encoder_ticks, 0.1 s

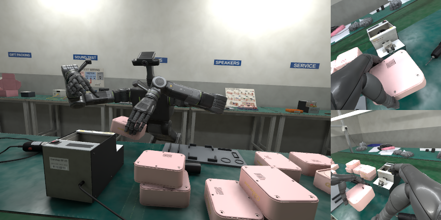R joints 97 40 -48 93 96 -59 36, 610 -67 240, -9 74 -67, 90 36 26, 96, tips 15 -21 118, 21 115 119, 4 115 120, -12 116 116, -28 113 96. L joints 110 46 -75 113 63 -78 79, 590 124 111, 9 -29 -95, -99 -12 -6, 96, tips 15 9 124, 22 -108 123, 3 -103 126, -13 -103 121, -28 -100 105. Torso joints 101. Base. Camera 1165 436 303, -94 -29 -17, -30 95 5
3156,2507,1501,3104,3144,1382,2458,96,15,-21,118,21,115,119,4,115,120,-12,116,116,-28,113,96,3295,2573,1197,3335,2761,1155,2949,96,15,9,124,22,-108,123,3,-103,126,-13,-103,121,-28,-100,105,101,0,0,2048

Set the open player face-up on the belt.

3128,2488,1510,3124,3132,1441,2506,96,15,-22,118,21,115,118,4,115,120,-13,117,116,-28,113,96,3268,2653,1235,3358,2798,1275,2936,84,15,-27,126,21,-87,128,4,-90,126,-12,-96,122,-28,-100,105,100,0,0,2048
